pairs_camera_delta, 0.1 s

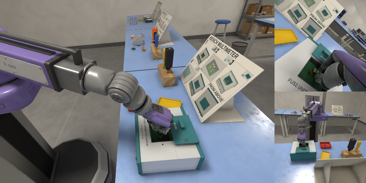R 79 135 503, 2 80 60, 100 -5 2, 0, tips 15 41 121, 16 60 122, 7 32 70, -8 29 64, -17 31 57. Camera 517, -7 -79 -61

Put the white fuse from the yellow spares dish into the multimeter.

position x=+1 y=+8 z=+6 grip=+1 thumb thumb_x=+1 thumb_y=+14 thumb_z=-6 index index_x=+2 index_y=-13 index_z=-4 middle middle_x=+0 middle_y=+0 middle_z=-1 ring ring_x=+0 ring_y=+0 ring_z=-1 little little_x=+1 little_y=+0 little_z=+1
